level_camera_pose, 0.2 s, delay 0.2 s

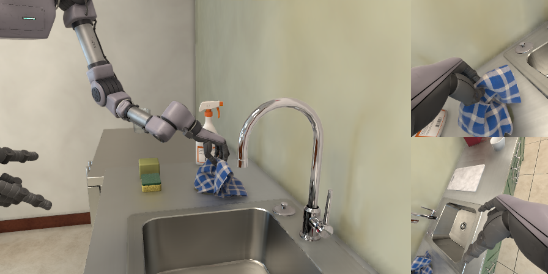R -289 212 517, 58 46 67, 42 53 -74, 71, tips 15 -12 123, 26 103 125, 5 43 74, -11 40 66, -27 38 60. L 43 365 1038, 17 99 4, -95 17 -26, 0, tips 17 -44 121, 22 -59 126, 5 -58 126, -11 -52 122, -29 -52 109. Base. Camera 458, 0 25 97, 100 0 0
R428553379558546567542553426071t500500500i500500500m500500500r500500500l500500500 L511591510517599504405517474000t500500500i500500500m500500500r500500500l500500500 B500500500

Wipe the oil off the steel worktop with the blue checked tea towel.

R428553379558546567542553426070i500501500r500500499l500500499 L501607507503600501404504474000t502479490i498521491m500510495r500502499
